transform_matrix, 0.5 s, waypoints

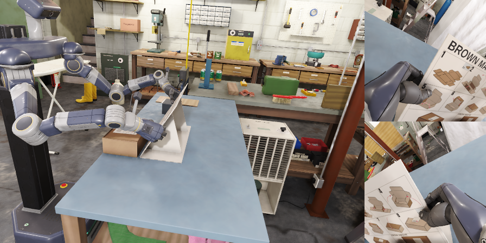R 690 -185 153, 7 91 -41, 95 -19 -26, 0, tips 15 40 124, 21 55 126, 4 53 125, -13 51 121, -28 50 110. L 688 196 149, 8 -91 -40, -94 -20 26, 0, tips 16 -39 125, 21 -55 125, 3 -52 125, -13 -51 121, -28 -53 109. Base. Camera 880 -1092 575, -10 92 -38, 99 14 7
right matrix: 0.315 0.947 0.066 0.690 0.373 -0.187 0.909 -0.185 0.872 -0.262 -0.413 0.153; gripper: 0.000; thumb: 0.015 0.040 0.124; index: 0.021 0.055 0.126; middle: 0.004 0.053 0.125; ring: -0.013 0.051 0.121; little: -0.028 0.050 0.110
left matrix: 0.322 -0.944 0.079 0.688 -0.360 -0.199 -0.912 0.196 0.876 0.265 -0.403 0.149; gripper: 0.000; thumb: 0.016 -0.039 0.125; index: 0.021 -0.055 0.125; middle: 0.003 -0.052 0.125; ring: -0.013 -0.051 0.121; little: -0.028 -0.053 0.109
base: 0.000 0.000 0.000

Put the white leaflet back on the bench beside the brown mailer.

right matrix: 0.321 0.945 0.062 0.691 0.371 -0.186 0.910 -0.185 0.871 -0.269 -0.410 0.152; gripper: 0.027; thumb: 0.015 0.021 0.124; index: 0.021 0.072 0.126; middle: 0.004 0.067 0.125; ring: -0.013 0.072 0.121; little: -0.029 0.073 0.110
left matrix: 0.333 -0.940 0.074 0.688 -0.362 -0.200 -0.910 0.196 0.871 0.276 -0.407 0.145; gripper: 0.027; thumb: 0.015 -0.020 0.123; index: 0.021 -0.072 0.125; middle: 0.003 -0.067 0.124; ring: -0.013 -0.070 0.122; little: -0.028 -0.069 0.109
